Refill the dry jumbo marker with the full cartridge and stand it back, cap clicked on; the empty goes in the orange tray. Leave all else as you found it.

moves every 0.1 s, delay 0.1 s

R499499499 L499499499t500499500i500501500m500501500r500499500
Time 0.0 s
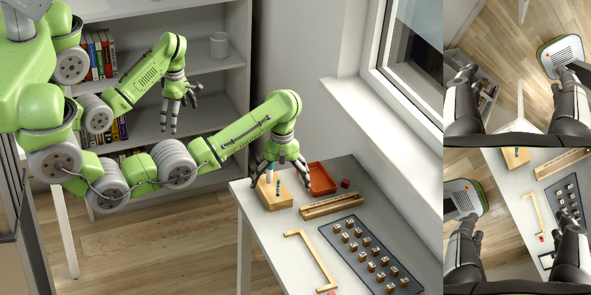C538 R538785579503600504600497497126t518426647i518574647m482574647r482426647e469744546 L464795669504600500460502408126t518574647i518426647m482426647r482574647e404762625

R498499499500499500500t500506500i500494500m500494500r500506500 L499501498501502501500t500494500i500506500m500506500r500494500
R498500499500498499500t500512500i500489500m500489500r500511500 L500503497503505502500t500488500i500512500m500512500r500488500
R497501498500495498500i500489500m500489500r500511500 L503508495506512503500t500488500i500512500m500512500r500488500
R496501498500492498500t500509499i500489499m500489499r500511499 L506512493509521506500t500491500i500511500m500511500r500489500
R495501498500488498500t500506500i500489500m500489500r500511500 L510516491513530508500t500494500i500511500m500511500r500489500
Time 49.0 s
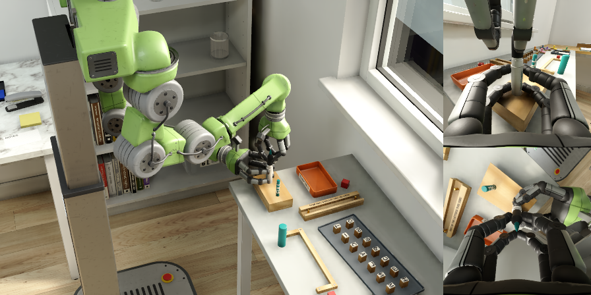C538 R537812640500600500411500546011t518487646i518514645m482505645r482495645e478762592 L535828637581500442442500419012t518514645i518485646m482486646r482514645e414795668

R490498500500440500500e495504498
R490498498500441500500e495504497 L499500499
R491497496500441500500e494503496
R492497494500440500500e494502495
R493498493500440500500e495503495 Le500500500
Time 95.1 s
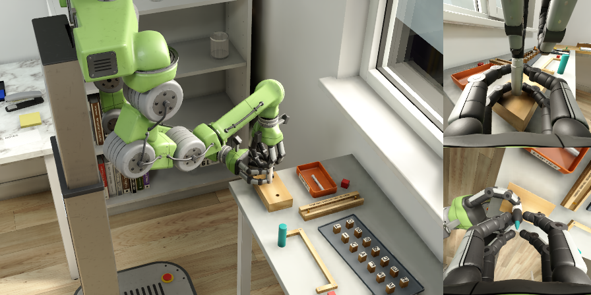C538 R532813633500600501572501430018t518484647i518517647m482511646r482490647e472764587 L535828637581500442442500419012t519514645i518486646m482486646r482514646e414795668

Rm500495500
Rm500495500
Rt500506498i500492497m500493497r500507497
Rt500515494i500478491m500480489r500520489
Rt500501500i500499500m500497499r500502499
Rt500509496i500487495m500485493r500514493
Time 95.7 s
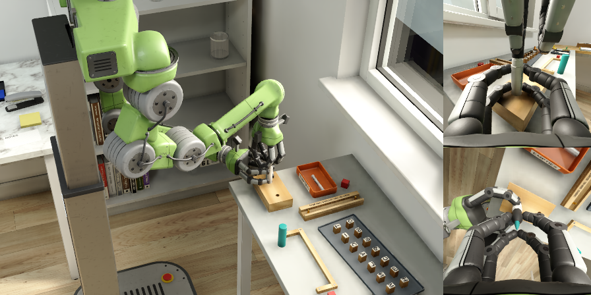C538 R532813633500600500572501430013t518486646i518515646m482506646r482495646e472764587 L535828637581500442442500419012t519514645i518486646m482486646r482514645e414795668

Rt500518492i500475488m500473485r500526485
Rt500524487i500467481m500466477r500533477
R499499500500504499500t500523488
R497499503500524500500r500533478
R495499506500547500500
R496499508500559500500
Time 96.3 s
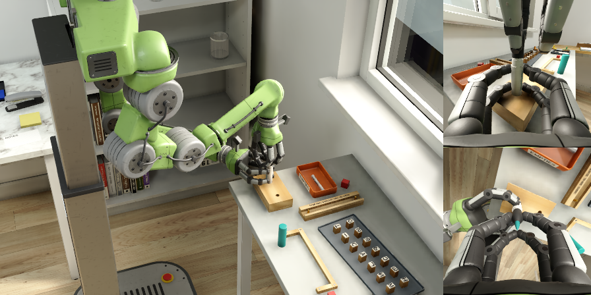C538 R532813633500600500562500421011t518487646i518514646m482505646r482495646e472765587 L535828637581500442442500419012t519514645i518486646m482486646r482514645e414795668

R498499509500561500500
R499499509500562500500
R501499508500562500500
R503499507500562500500
R505499507500562500500
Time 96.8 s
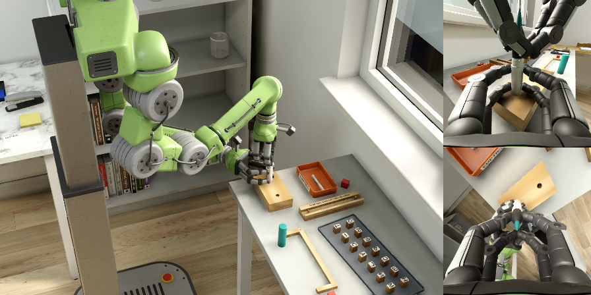C538 R531813638500600500460500408011t518487646i518514646m482505646r482495646e474770590 L535828637581500442442500419012t519514645i518486646m482486646r482514645e414795668

R507499505500562500500e509505507
R508499504500562500500e508500506
R508499502500561500500e507499505
R508499499500562500500e507499504
R508499497500562500500e506499502
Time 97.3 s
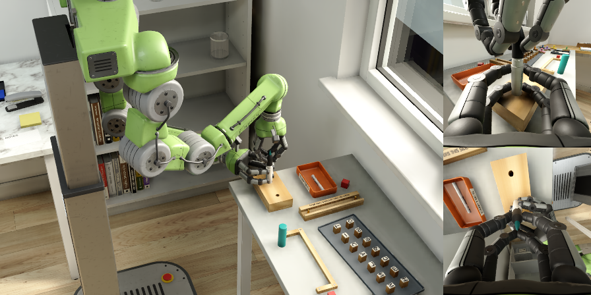C538 R535813641500600500400500494011t518487646i518514646m482505646r482495646e478772593 L535828637581500442442500419012t519514645i518486646m482486646r482514646e414795668

R507499495500562500500e505499501
R506499494500561500500e503500500
R505499493500562500500e502499499
R504499491500562500500e500499498
R502499490500562500500e499499497
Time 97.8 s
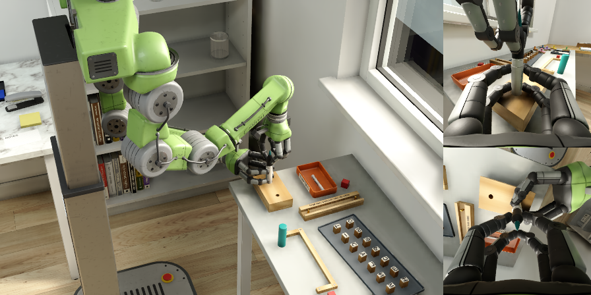C538 R539813638500600500449500586011t518487646i518514646m482505646r482495646e481772594 L535828637581500442442500419012t519514645i518486645m482486646r482514646e414796668

R499499490500562500500e497501496
R497499491500562500500e497502496
R495499491500562500500e496501495
R494499492500561500500e494500495
R492499494500561500500e493500495
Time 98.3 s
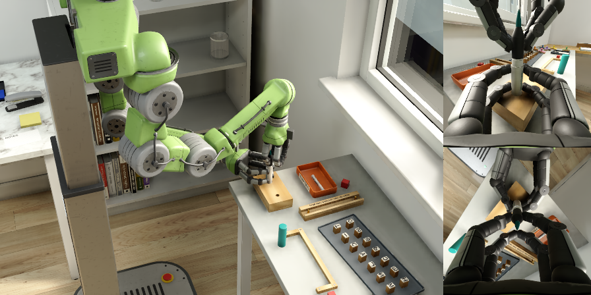C538 R539813634500600500554500584011t518487646i518514646m482505646r482495646e479773591 L535828637581500442442500419012t519514645i518486646m482486646r482514645e414796668

R491499496500562500500e494503496
R490499497500562500500e495508497 Le500501501
R491499499501558500500t500517492i500475488m500474485r500526485e496509498
R494499500501537500500t500506498i500491497m500490496r500509496e497505499
R497499500500515500500t500499500i500501500m500501500r500499500e499502500
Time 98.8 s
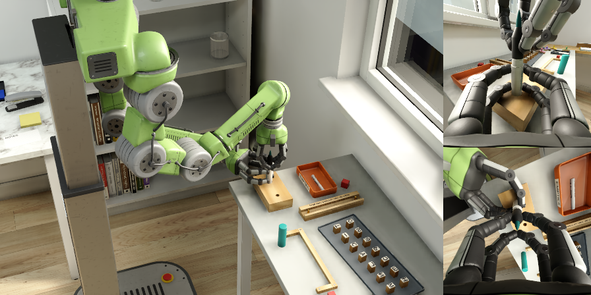C538 R535813632500600500600500492012t518487646i518514646m482505646r482495646e476775589 L535828637581500442442500419012t519514645i518486646m482486646r482514645e414796668

Rt500499500i500501500m500501500 Le500497500
Rt500499499i500501499m500502499r500499499
Rt500498499i500502499m500502499r500499499
Rt500496500i500504500m500505500r500495500
Rt500495500i500505500m500510500r500490500
